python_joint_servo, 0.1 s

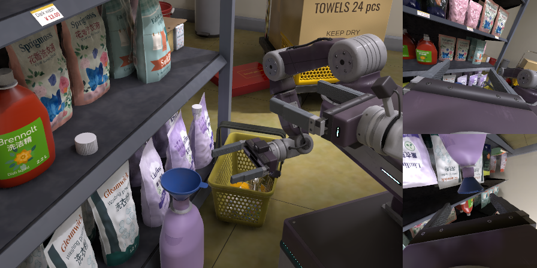R joints 79 106 108 96 94 139, 350 -317 388, 100 8 -1, -8 99 -13, 110. L joints 24 14 134 80 92 32, 368 43 783, 25 -96 -7, -97 -26 1, 110. Torso joints 259. Camera 799 666 1154, -31 -80 -52, -93 36 0
right.servo_j([1.374, 1.846, 1.892, 1.674, 1.633, 2.420])
right.gripper.move(0.110)
left.servo_j([0.418, 0.245, 2.330, 1.398, 1.597, 0.564])
left.gripper.move(0.110)
torso.move(0.259)

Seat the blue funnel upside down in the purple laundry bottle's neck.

right.servo_j([1.397, 1.821, 1.922, 1.641, 1.624, 2.405])
left.servo_j([0.418, 0.243, 2.331, 1.399, 1.596, 0.566])
